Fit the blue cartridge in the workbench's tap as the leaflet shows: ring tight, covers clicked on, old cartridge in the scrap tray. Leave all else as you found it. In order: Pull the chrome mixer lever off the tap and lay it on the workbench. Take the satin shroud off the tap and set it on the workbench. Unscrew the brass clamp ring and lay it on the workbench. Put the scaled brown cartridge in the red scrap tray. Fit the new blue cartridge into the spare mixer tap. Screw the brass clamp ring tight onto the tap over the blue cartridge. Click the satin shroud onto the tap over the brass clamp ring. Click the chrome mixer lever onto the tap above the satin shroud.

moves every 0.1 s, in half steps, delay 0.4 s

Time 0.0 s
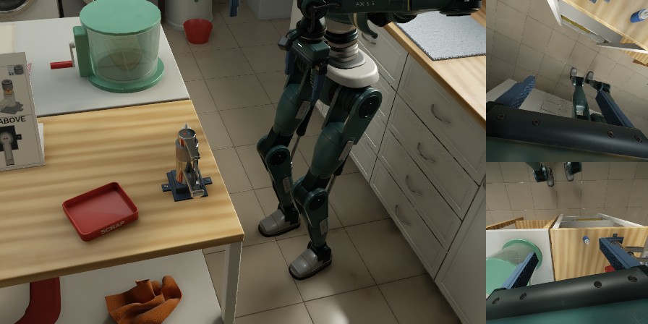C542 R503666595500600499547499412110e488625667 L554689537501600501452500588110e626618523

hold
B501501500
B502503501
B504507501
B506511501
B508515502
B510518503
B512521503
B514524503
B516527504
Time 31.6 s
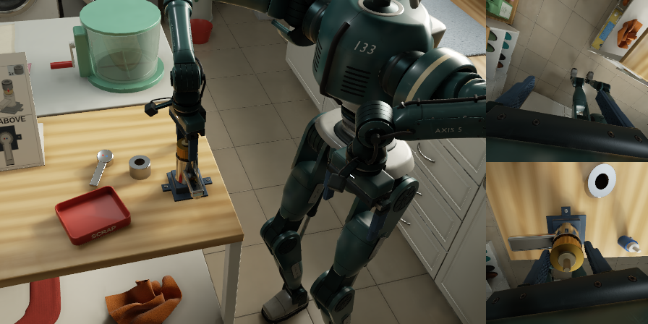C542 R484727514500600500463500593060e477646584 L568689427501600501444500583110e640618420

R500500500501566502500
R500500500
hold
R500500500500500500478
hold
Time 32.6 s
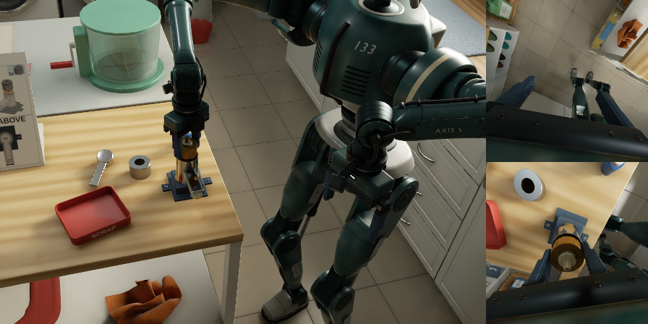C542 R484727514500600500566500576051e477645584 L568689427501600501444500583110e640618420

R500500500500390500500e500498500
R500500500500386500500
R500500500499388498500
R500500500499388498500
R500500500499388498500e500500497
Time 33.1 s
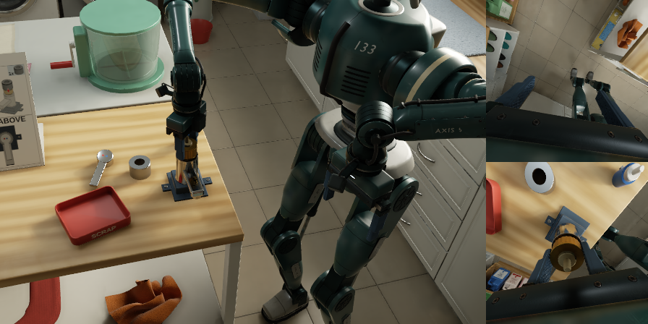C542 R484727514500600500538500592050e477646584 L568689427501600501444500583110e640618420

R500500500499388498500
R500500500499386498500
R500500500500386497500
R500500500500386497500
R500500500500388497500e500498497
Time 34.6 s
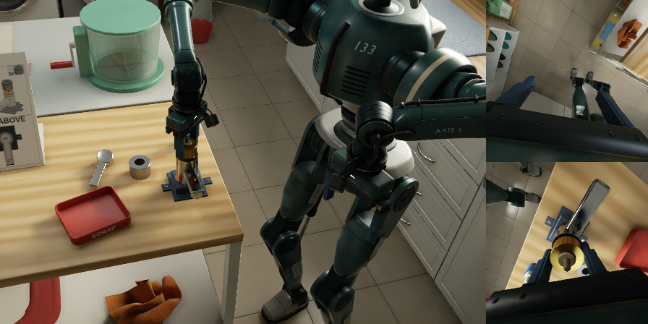C542 R484727514499600499458499409050e477647585 L568689427501600501444500583110e640618420

R500500500502386499500
R500500500502394499500e500498493
R500500500502432499500
hold
hold
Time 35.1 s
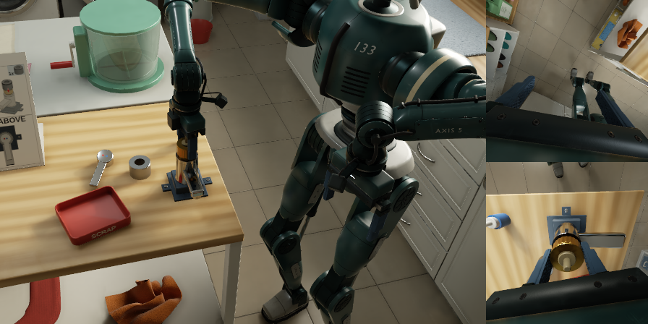C542 R484727514500600499556499417050e477648585 L568689427501600501444500583110e640618420

hold
R500500500502500499510
hold
hold
hold
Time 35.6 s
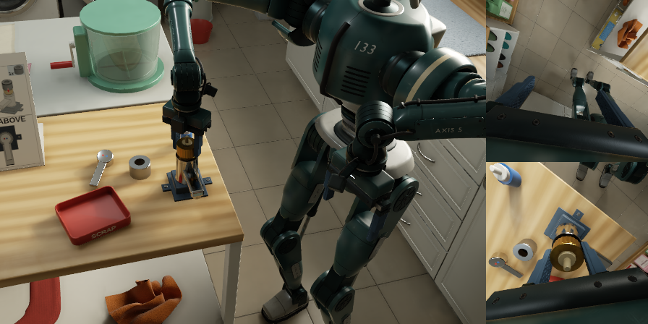C542 R484727514500600499589500454050e477648585 L568689427501600501444500583110e640618420

R500500500501524502500
R500500500501568502500
R500500500500600500500
R500500500498612501500e501496502
R500500500500612500500
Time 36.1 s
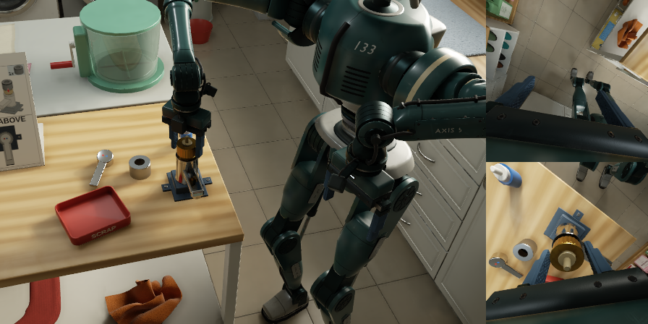C542 R484727514500600500588500453060e477648585 L568689427501600501444500583110e640618420

R500500500500614500500
R500502500500612500500
R500502500501614502500e499496496
R500500500501612502500
R500498500500612500500
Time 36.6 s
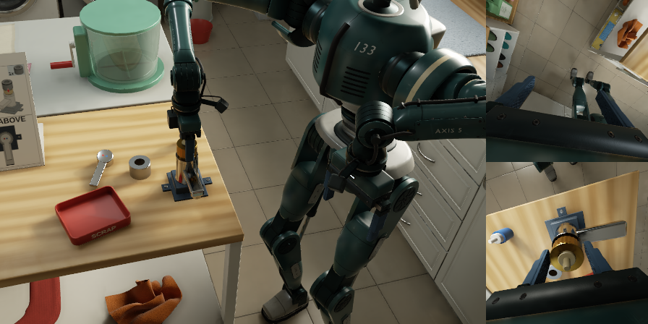C542 R484727514500600500516500401060e477648585 L568689427501600501444500583110e640618420

R500500500500612500500e501496504
R500500500500614500500
R500500500501614502500
R500500500501612502500e500494500
R500500500501612502500
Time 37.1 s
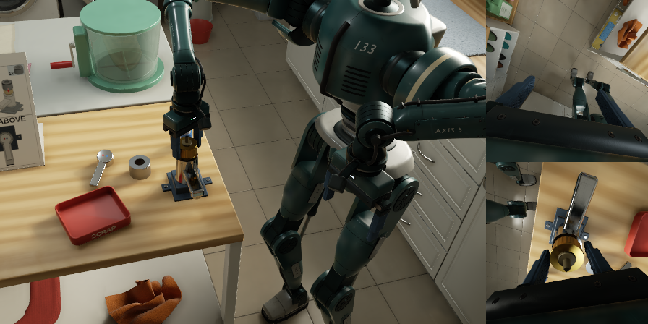C542 R484727514500600500424500435060e477648585 L568689427501600501444500583110e640618420

R500500500500612500500
R500500500498612501500
R500500500500612503500e500496497
R500500500501612502500
R500500500500614500500e501492494
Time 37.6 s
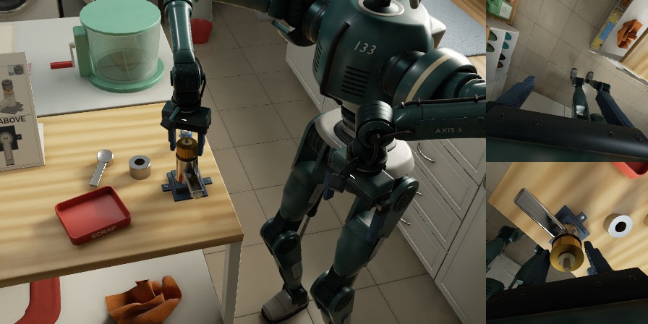C542 R484727514500600500406500533060e477646584 L568689427501600501444500583110e640618420

R500500500500614500500
R500500500500614500500
R500500500500612500500
R500500500500612500500e501494494
R500500500500588500500
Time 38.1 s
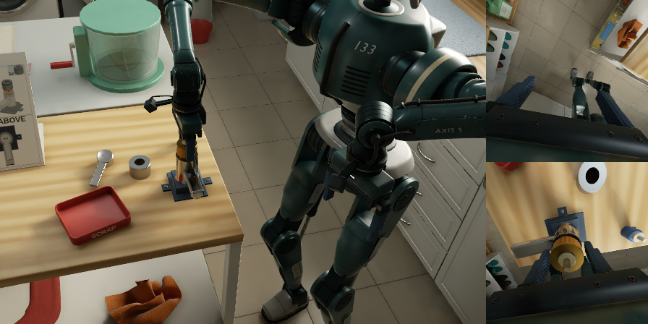C542 R484727514500600500479500598060e477646584 L568689427501600501444500583110e640618420

R500500500501544502500
hold
R500500500500500500500
R500500500500500500477
hold
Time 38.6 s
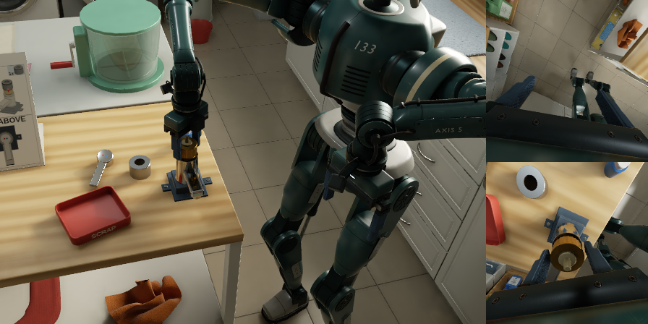C542 R484727514500600500564500577060e477645584 L568689427501600501444500583110e640618420

hold
hold
hold
hold
R500500500500474500500
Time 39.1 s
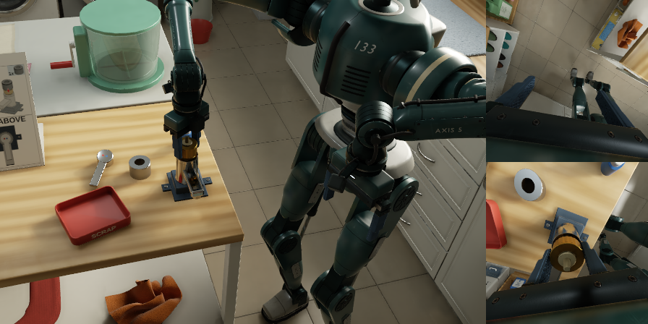C542 R484727514500600500565500576051e477645584 L568689427501600501444500583110e640618420

R500500500499432498500
R500500500499400498500
R500500500500390500500
R500500500500388500500e500500497
R500500500500386497500
R500500500502386499500
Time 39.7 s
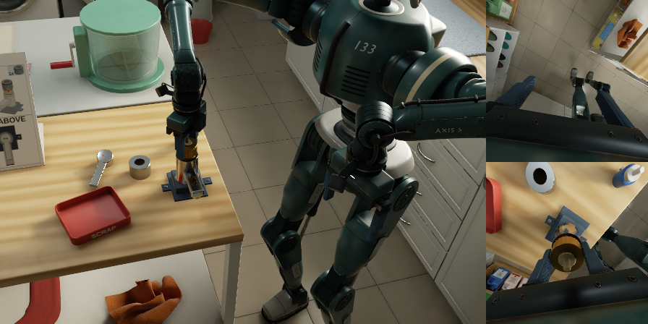C542 R484727514500600500538500593051e477645584 L568689427501600501444500583110e640618420

R500500500500386500500
R500500500500388500500e500502500
R500500500500388500500
R500500500499388498500
R500500500499386498500e500498497
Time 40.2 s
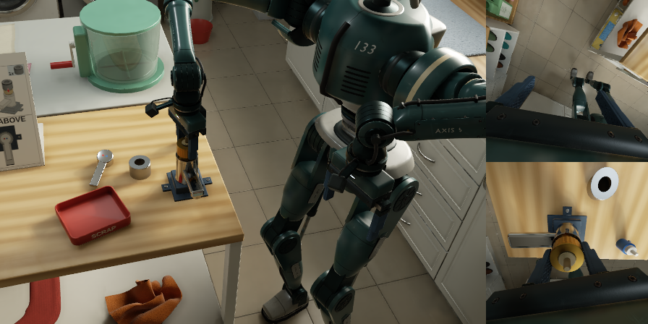C542 R484727514500600500440500580050e477646584 L568689427501600501444500583110e640618420

R500500500502388499500
R500500500500388497500
R500500500500386497500
R500500500500386497500
R500500500500388497500e500500500
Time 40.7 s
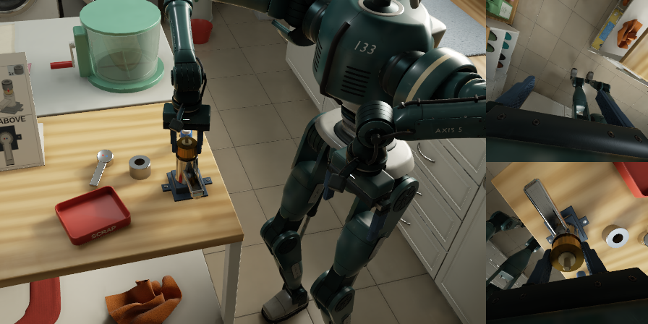C542 R484727514499600500400499490050e477647585 L568689427501600501444500583110e640618420

R500500500500388497500
R500500500502386499500
R500500500502386499500
R500500500502386499500e500498497
R500500500502386499500
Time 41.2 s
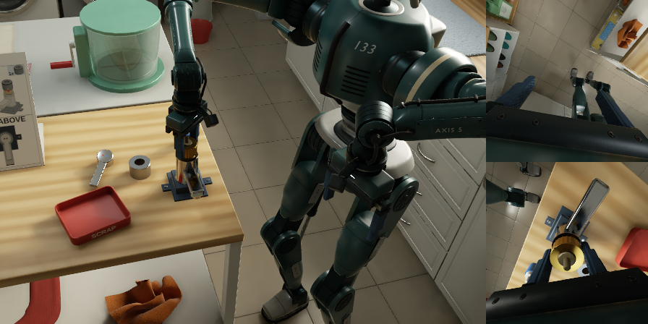C542 R484727514499600499457499410050e477647585 L568689427501600501444500583110e640618420

R500500500502388499500
R500500500502388499500
R500500500502412499500e500498493
R500500500502454499500
hold
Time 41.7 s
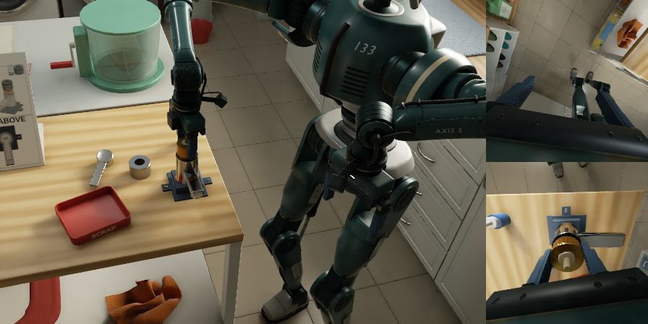C542 R484727514500600499556500417050e477648585 L568689427501600501444500583110e640618420

hold
hold
R500500500500500500510
hold
hold
hold
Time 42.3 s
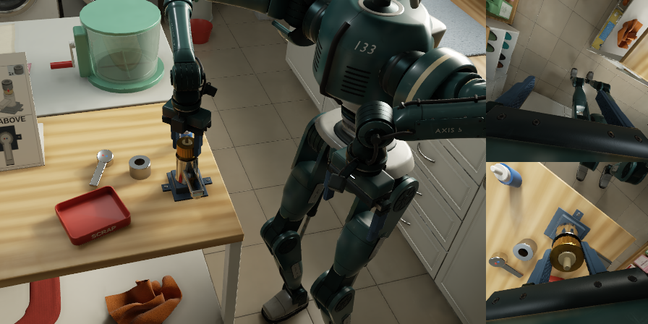C542 R484727514500600500589500455050e477648585 L568689427501600501444500583110e640618420

R500500500501524502500
R500500500501568502500
R500500500500602500500
R500500500500612500500e500496497
R500500500500612500500
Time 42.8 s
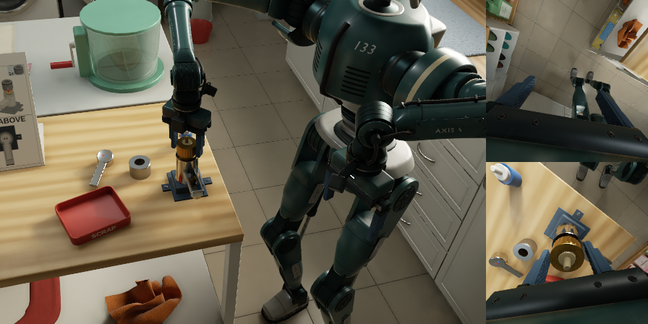C542 R484727514500600500588500453060e477648585 L568689427501600501444500583110e640618420

R500500500500612500500
R500502500500612500500
R500500500500612500500e500496497
R500500500501612502500
R500500500501612502500
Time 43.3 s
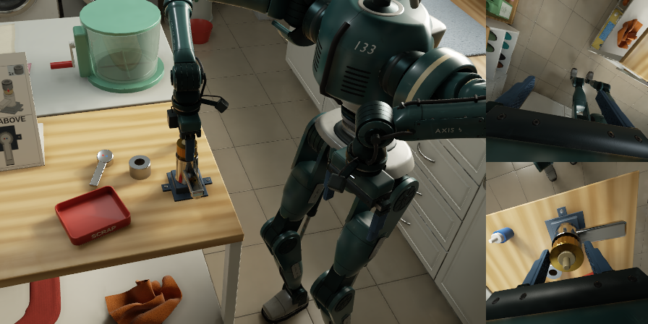C542 R484727514500600500516500401060e477647585 L568689427501600501444500583110e640618420

R500500500500614500500e501494502
R500500500498614501500
R500500500501612502500
R500500500501612502500
R500500500500612500500
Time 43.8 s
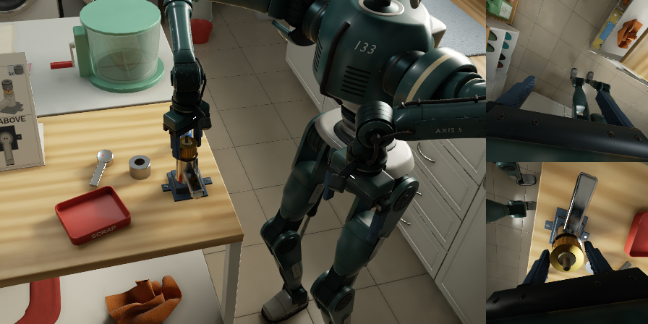C542 R484727514500600500424500436060e477647585 L568689427501600501444500583110e640618420

R500500500500612500500e500494500
R500500500500614500500
R500500500501612502500
R500500500501612502500
R500500500501612502500e500496497
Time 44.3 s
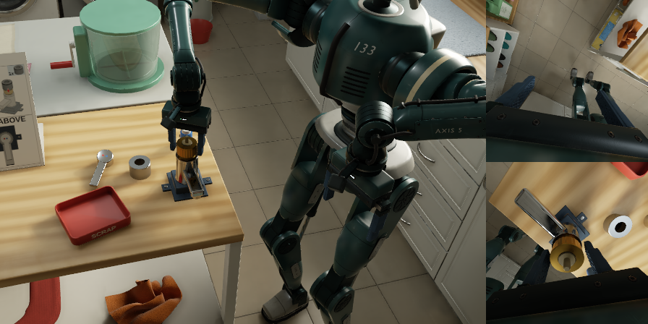C542 R484727514500600500405500533060e477647585 L567689427501600501444500583110e640618420

R500500500500612500500
R500500500498612501500e502492499
R500500500501612502500
R500500500501612502500
R500500500500588500500
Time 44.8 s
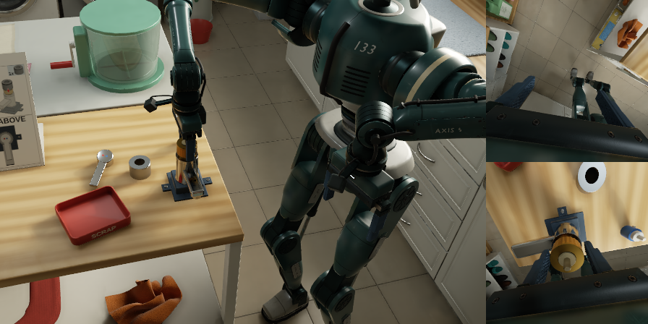C542 R484727514500600500480500598060e477646584 L568689427501600501444500583110e640618420

R500500500500546500500
hold
hold
R500500500500498500477
hold
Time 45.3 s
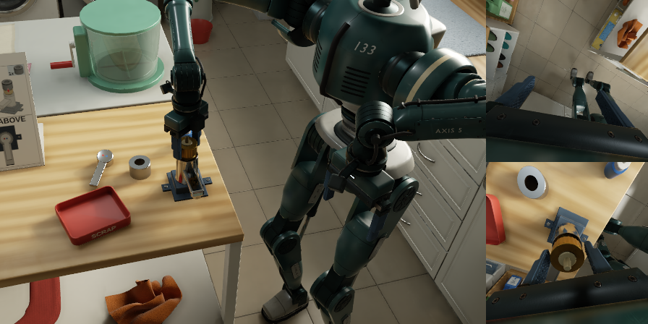C542 R484727514500600500564500577060e477645584 L568689427501600501444500583110e640618420

hold
hold
hold
hold
R500500500500476500500
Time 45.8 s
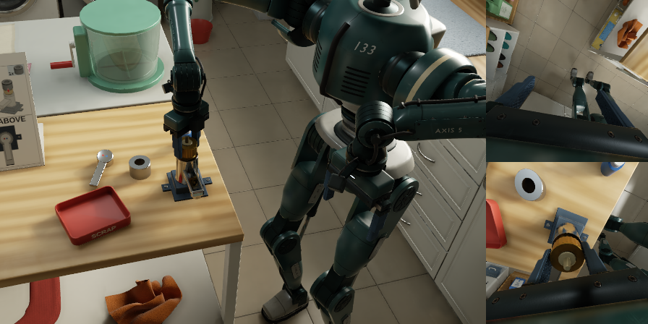C542 R484727514500600500565500576051e477645584 L568689427501600501444500583110e640618420

R500500500499432498500e500500500
R500500500499400498500
R500500500499388498500
R500498500499388498500
R500498500499388498500e501496502
R500498500499388498500
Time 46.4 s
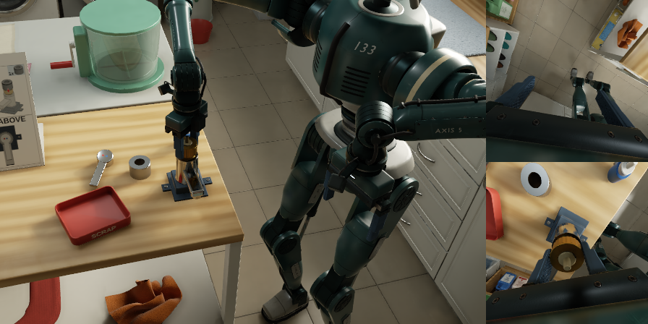C542 R484727514500600500547500588050e477645584 L568689427501600501444500583110e640618420

R500498500499388498500
R500498500499386498500
R500498500499386498500
R500498500499388498500e500498497
R500498500499388498500
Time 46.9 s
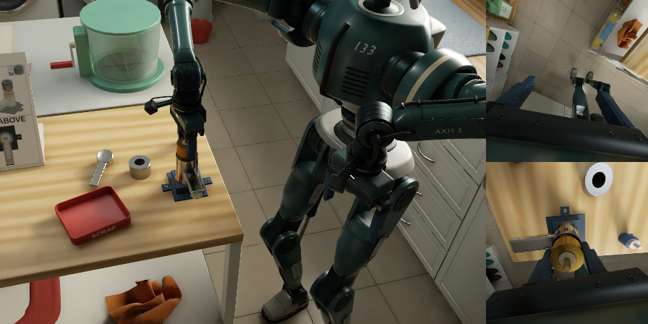C542 R484727514500600500449500586050e477646584 L568689427501600501444500583110e640618420

R500498500500386497500
R500498500500386497500
R500498500500388497500
R500498500500388497500e500498497
R500498500500386497500
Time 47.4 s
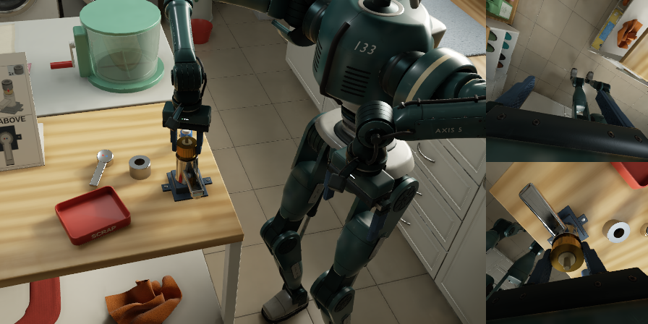C542 R484727514499600500400499501050e477646585 L568689427501600501444500583110e640618420

R500496500502386499500
R500496500502386499500
R500496500502388499500e500498500
R500496500502388499500
R500496500502386499500
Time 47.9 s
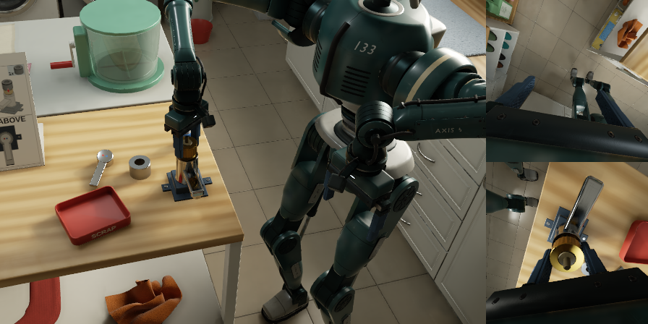C542 R484727514499600499448499415050e477647585 L568689427501600501444500583110e640618420

R500500500502388499500e500496500
R500500500500388500500
R500498500500410500500
R500500500500456500500
R500502500500488500500
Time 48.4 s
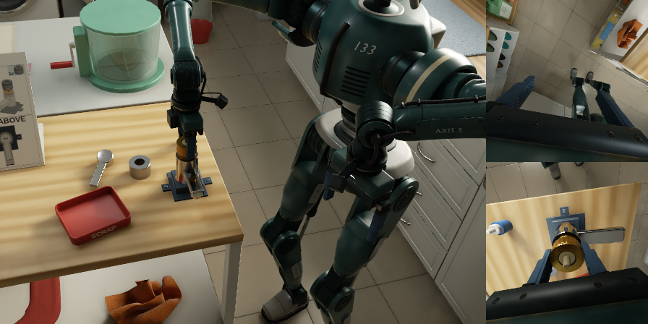C542 R484726514500600500547500412050e477648585 L568689427501600501444500583110e640618420

R500500500
hold
R500488500
R500470500
R500444500500502500500
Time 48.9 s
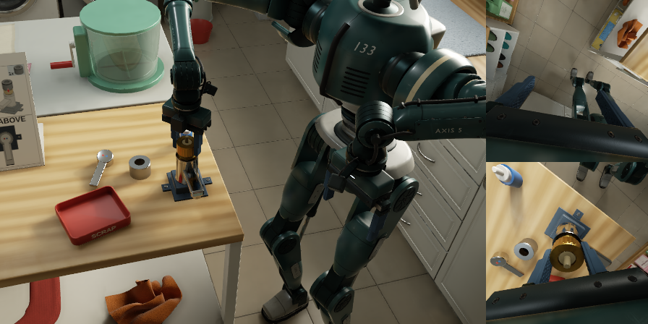C542 R484726514500600500589500454050e477648585 L567689427501600501444500583110e640618420

R500420500500506500500
R496408505500510500500
R491412511502512499500e511458519
R483440522502512499500
R474480536500510500500
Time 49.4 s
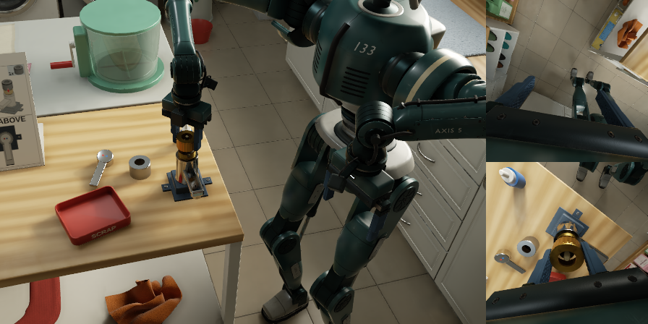C542 R484720514500600500589500454050e477645587 L567689427501600501444500583110e640618420

R462526554500512500500
R453562568500516500500
R448584576500518500500
R448588579501518502500
R450592575501520502500e514534547
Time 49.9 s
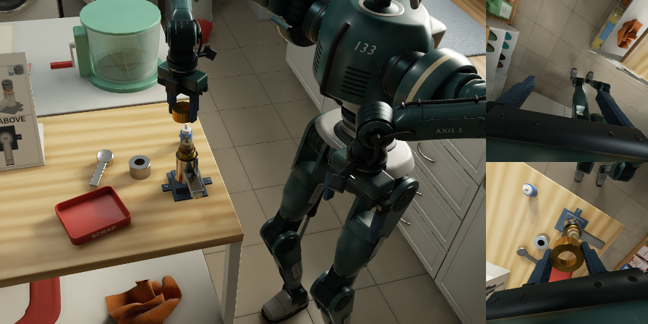C542 R481702519500600500584500446050e480638594 L568689427501600501444500583110e640618420

R452598571500520500500
R462606557500518500500
R473618541500518500500
R485610523501518502500
R494592509500514503500
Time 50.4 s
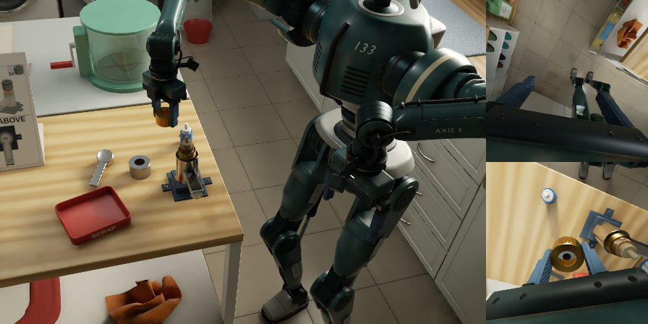C542 R467723538500600500574500433050e482649609 L568689427501600501444500583110e640618420

R500564500498508501500e491522477
R503538500e494510485
R502518499
hold
hold
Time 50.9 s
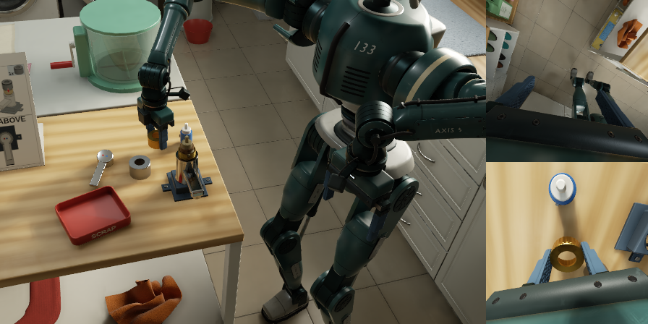C542 R460751548500600500562500422050e482659609 L567689427501600501444500583110e640618420

hold
R500500500
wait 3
R500500500500500500512
hold
hold
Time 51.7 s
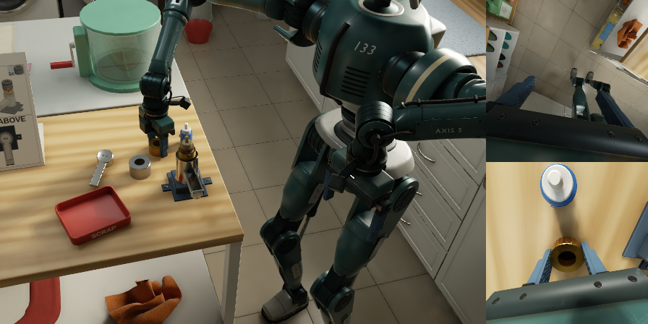C542 R461756548500600500561500421050e481660607 L568689427501600501444500583110e640618420

hold
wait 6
R500464497500508500491
R503424493500518500500
R508392484500528500500
R518384473500534500500
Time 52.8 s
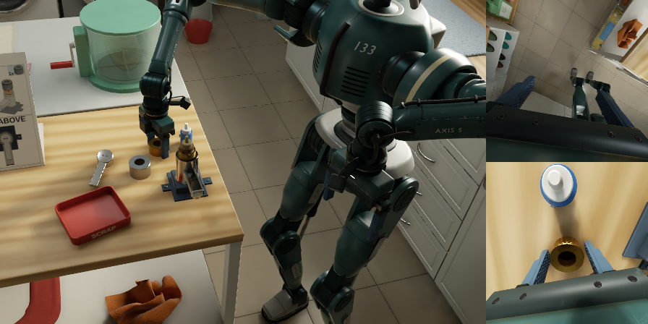C542 R461756548500600500561500421062e481660607 L568689427501600501444500583110e640618420

R529382455500536500500e500454493
R540390442502538499500e493454476
R548402429503538500500e486458456
R554412420500538500500e484462443
R557426418500536500500e485460430
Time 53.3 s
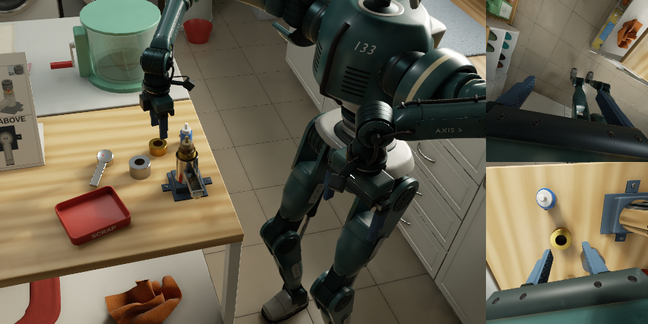C542 R463733543500600499543499410053e483654612 L568689427501600501444500583110e640618420

R555442419500532500500e487462426
R546478433500526500500
R534518451499522498500
R522558472499524498500
R510580486500524500500
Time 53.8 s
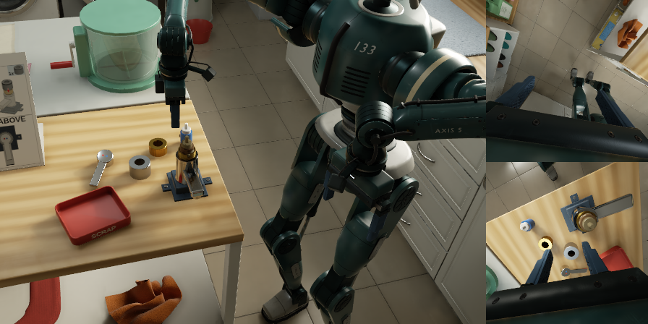C542 R477709524499600500511500401053e480642600 L568689427501600501444500583110e640618420

R504574495500518500500
R502552499500510500500
R500528500
hold
R500500500
